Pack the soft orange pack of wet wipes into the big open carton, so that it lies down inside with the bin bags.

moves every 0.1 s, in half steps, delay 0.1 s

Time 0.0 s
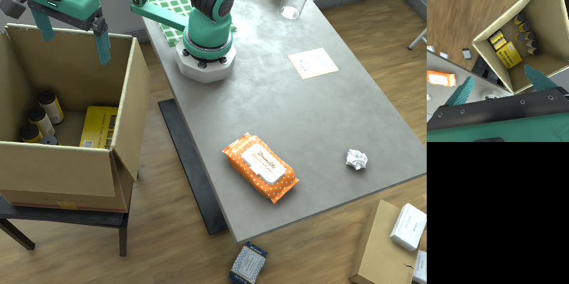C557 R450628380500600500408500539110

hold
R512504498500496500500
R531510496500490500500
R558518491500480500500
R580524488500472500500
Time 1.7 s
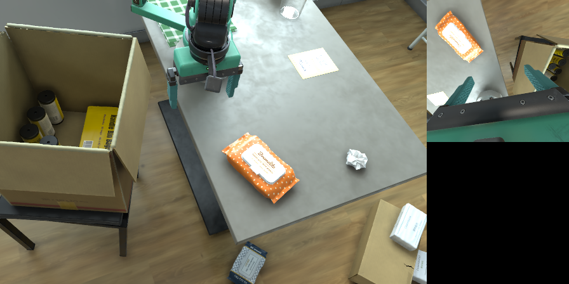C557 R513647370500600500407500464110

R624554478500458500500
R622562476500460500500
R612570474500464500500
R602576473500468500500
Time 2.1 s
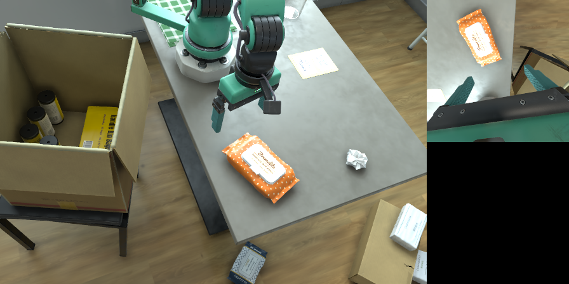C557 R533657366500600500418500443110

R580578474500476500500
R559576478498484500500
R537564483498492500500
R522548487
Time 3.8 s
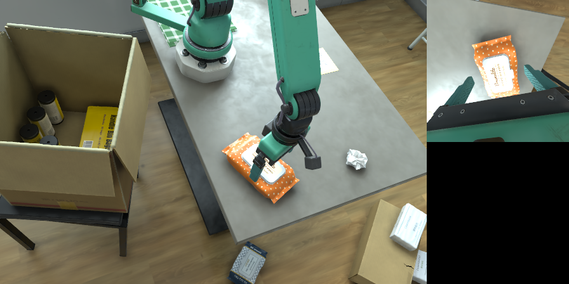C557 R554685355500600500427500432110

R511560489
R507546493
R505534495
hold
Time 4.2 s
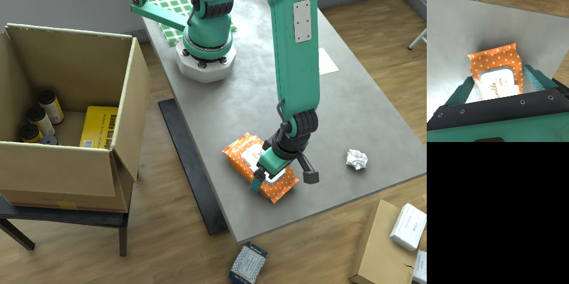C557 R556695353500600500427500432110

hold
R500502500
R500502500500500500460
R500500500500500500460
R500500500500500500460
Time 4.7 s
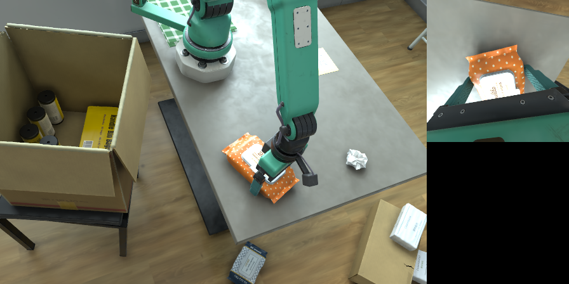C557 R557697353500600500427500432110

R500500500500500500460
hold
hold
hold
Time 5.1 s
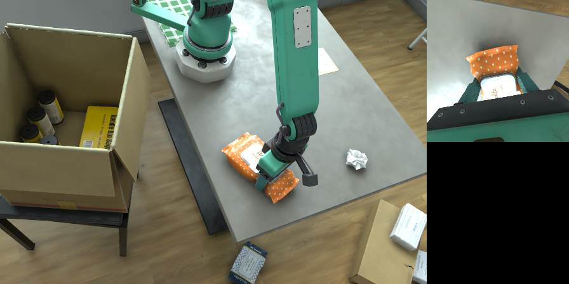C557 R557697352500600500427500432070

hold
R494480503500502500495
R487456506
R479426509500504500500
R470404512500506500500
R457388517500508500500
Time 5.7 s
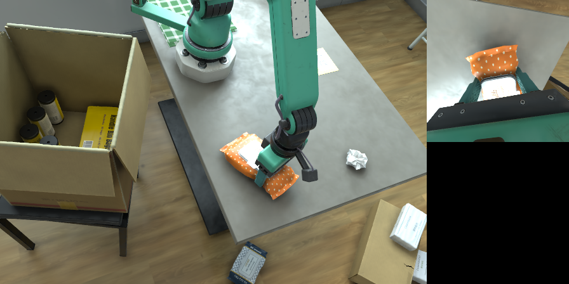C557 R555691353500600500426500432069

R445380521502510500500
R432382527502512500500
R419390534502516500500
R406404538502518500500
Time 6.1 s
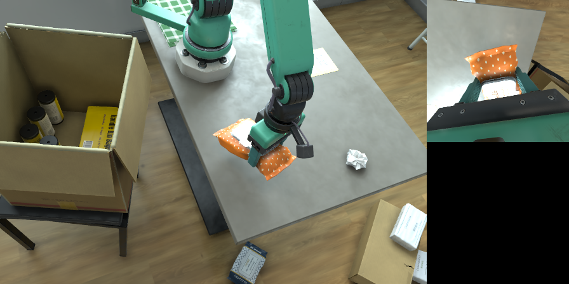C557 R547672357500600499423500436069

R396416543502520500500
R387434548502520500500
R380448551502522500500
R376464552502522500500
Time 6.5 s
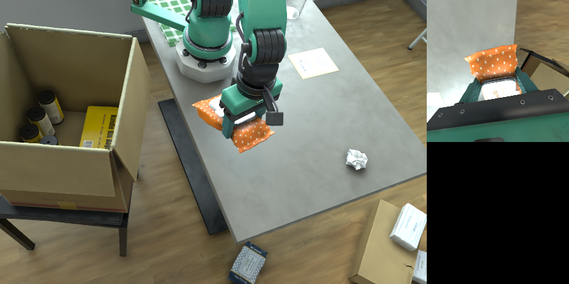C557 R530657363500600499416500445069

R372476552502524500500
R370486553500524500500
R368492553500524500500
R368494553500524500500
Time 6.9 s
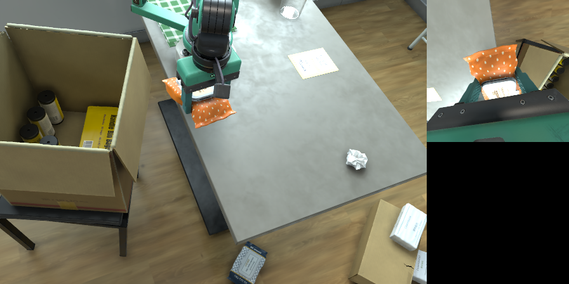C557 R509652372500600500410500457068

R368494553502524500500
R370496553502524500500
R368496553502524500500
R368496553500524500500
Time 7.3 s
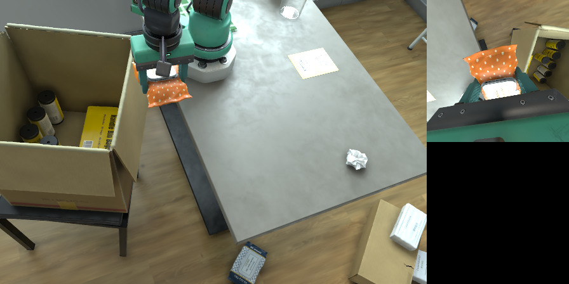C557 R487651382500600500405500470068

R368496553500524500500
R368496553500524500500
R368498553500524500500
R372508550500524500500
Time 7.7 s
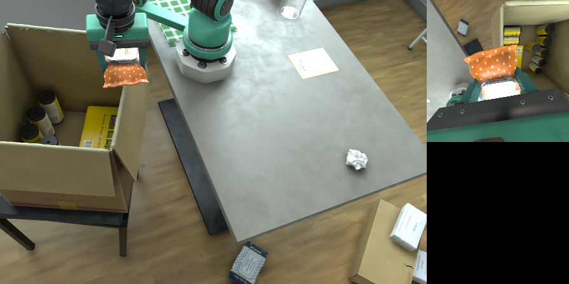C557 R465651391500600500401500483068

R381522547500522500500
R400538539500518500500
R423548530500512500500
R451546518500508500500
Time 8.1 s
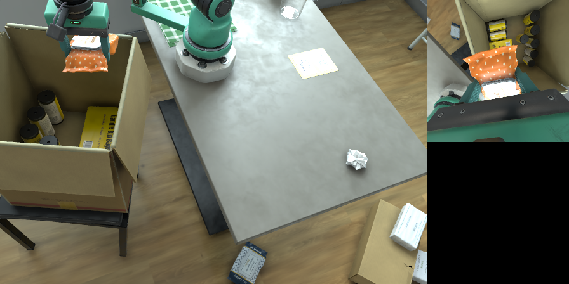C557 R446654399500600500400500496068

R473538509
R488522502
R494512501
hold
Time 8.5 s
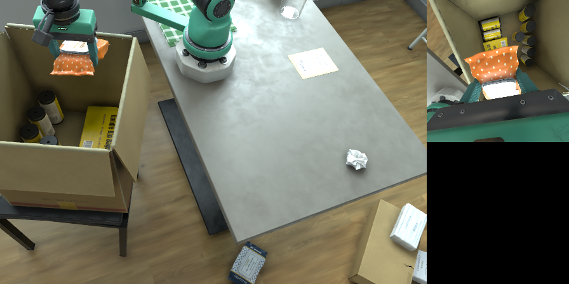C557 R439660401500600500400500499068

hold
R500498500
hold
R500510500
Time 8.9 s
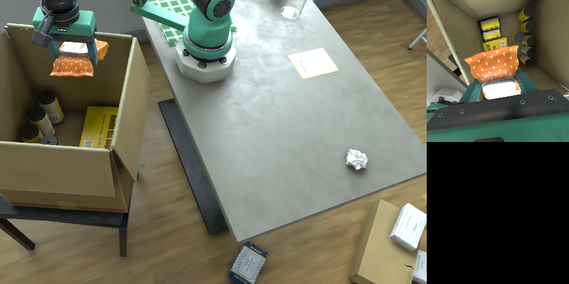C557 R439661402500600500400500500068

R500530500
R500560498
R502588498
R502612500
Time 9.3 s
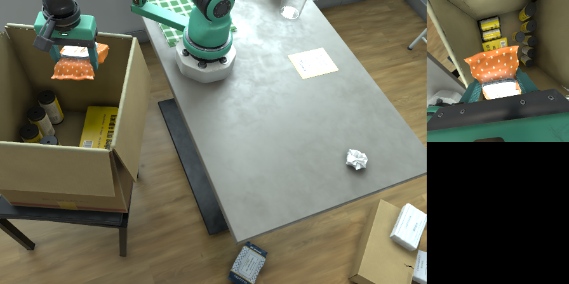C557 R439665401500600500400500500068

R502628500
R502636500500498500500
R502640500
R500640500
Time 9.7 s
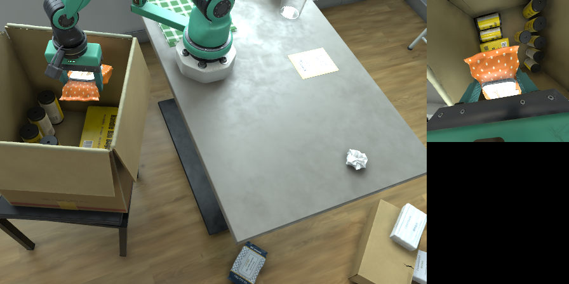C557 R439686401500600500400500499068

R502642502
R500642502
R502642500
R500634500
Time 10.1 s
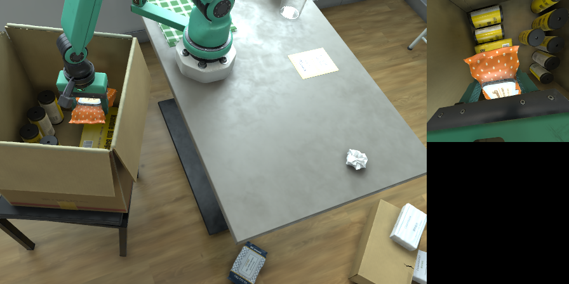C557 R439710401500600500400500499068

R502624500
R500604500
R500586500
R500568500
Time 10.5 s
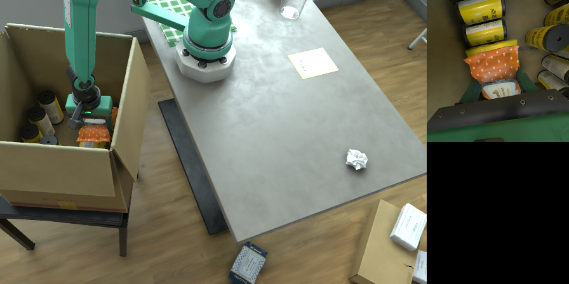C557 R439732401500600500400500499068

R500558500
R500548500
R500540500
R500530500
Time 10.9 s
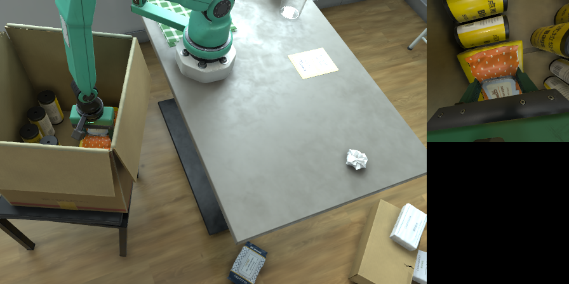C557 R439743401500600500400500499068

hold
hold
hold
hold
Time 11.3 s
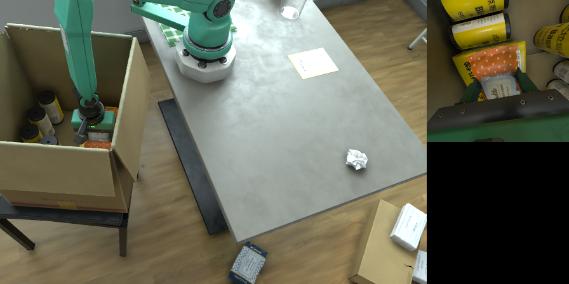C557 R439746401500600500400500499068

R500500500500500500538
hold
hold
hold
hold
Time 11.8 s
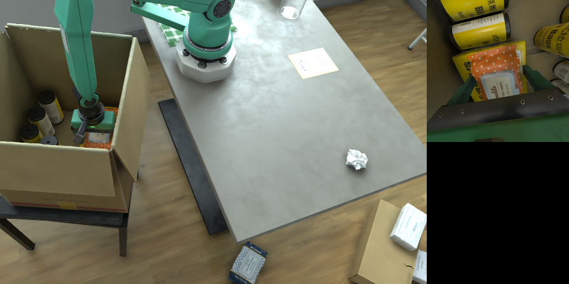C557 R439746401500600500400500499106

hold
R500492500
R500476500
R500454500
R500432500
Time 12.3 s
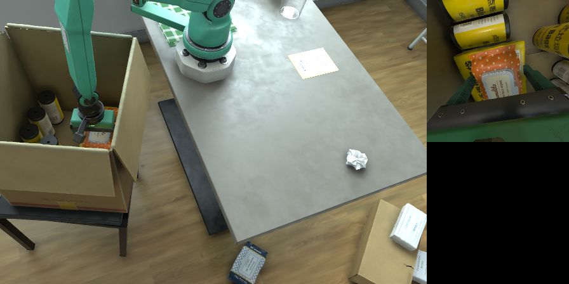C557 R439744401500600500400500499106

R500410500
R500390500
R500378500
R500370500
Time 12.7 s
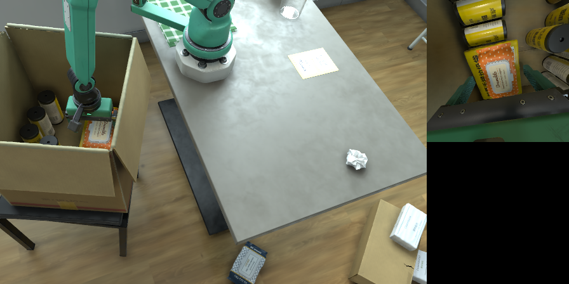C557 R439729401500600500400500499106

R500368500
R502368500500500500500
R502368500
R500368500
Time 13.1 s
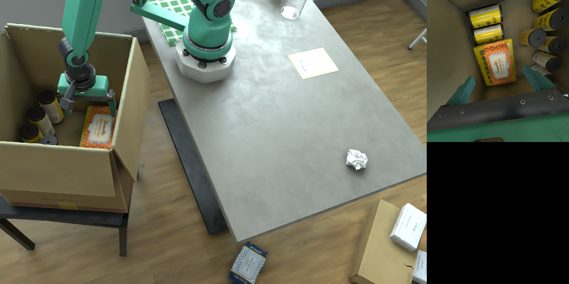C557 R439707401500600500400500499106

R500366500
R498366500
R500370500
R500376500
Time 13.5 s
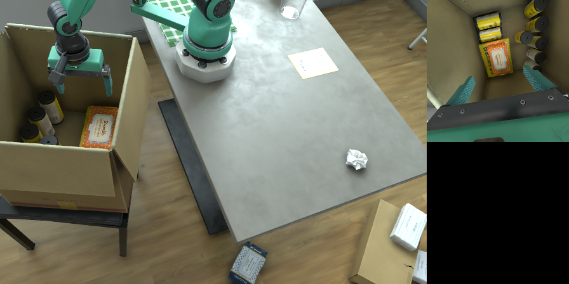C557 R439684401500600500400500499106

R500388500
R500404500
R500426500
R500448500
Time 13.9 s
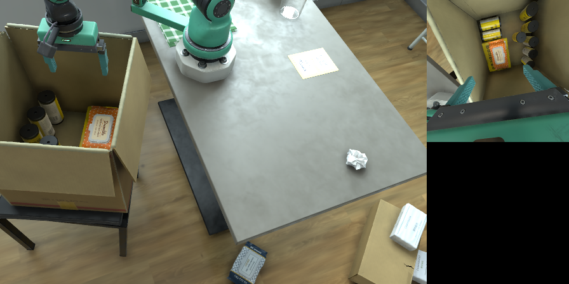C557 R439666401500600500400500499106

R500466500
hold
hold
hold
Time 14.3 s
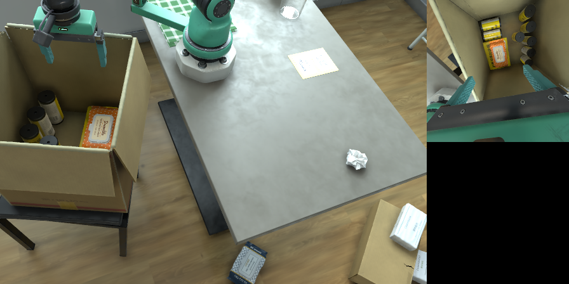C557 R439660401500600500400500499106

hold
hold
hold
hold
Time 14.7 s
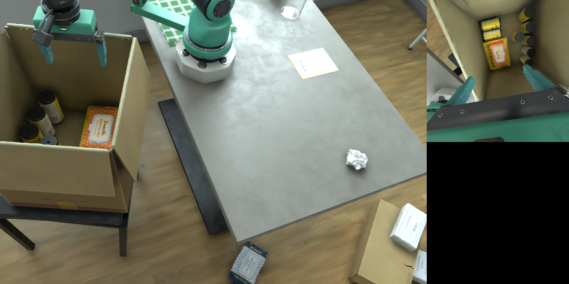C557 R439660401500600500400500499106

hold
hold
hold
hold
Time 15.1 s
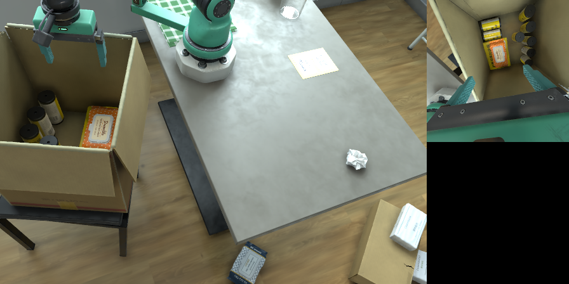C557 R439660401500600500400500499106

done
